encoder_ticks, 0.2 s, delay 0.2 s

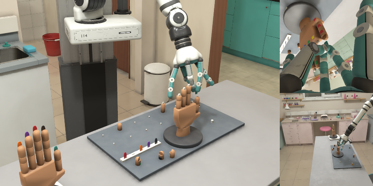R joints -29 32 113 -52 10 71, 608 266 194, 49 12 -86, 86 11 50, 0, tips 0 -1 143, 95 -31 143, 2 8 150, -10 0 145, -89 -29 145. Torso joints 792. Base. Camera 1578 -270 685, -86 29 -43, 32 95 1
1719,2407,3334,1451,2158,2857,0,0,-1,143,95,-31,143,2,8,150,-10,0,145,-89,-29,145,792,0,0,2048

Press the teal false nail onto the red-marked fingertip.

1729,2422,3295,1786,2200,2506,42,-4,22,125,99,-33,140,-18,-36,104,15,-20,118,-89,-29,145,791,0,0,2048
